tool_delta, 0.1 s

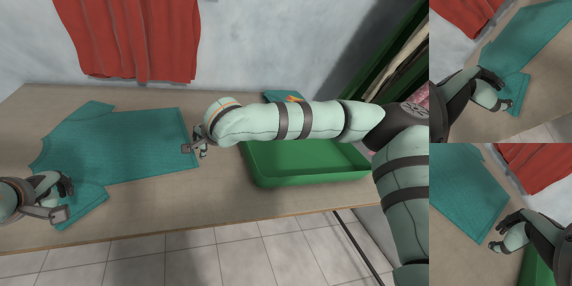R 7 366 331, 0 100 -1, -33 1 94, 27, tips 13 19 104, 18 59 105, 3 59 105. L -263 377 162, 0 100 0, 33 0 -95, 31, tips 13 -17 104, 18 -61 105, 4 -61 105. Base. Head -21 24. Camera 1160, 10 70 70, 99 -13 0

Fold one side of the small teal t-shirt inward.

R513510525499500500501t500500499i500500500m500500499 L495497518501500500501t500500500i500501500m500500500 B500500500
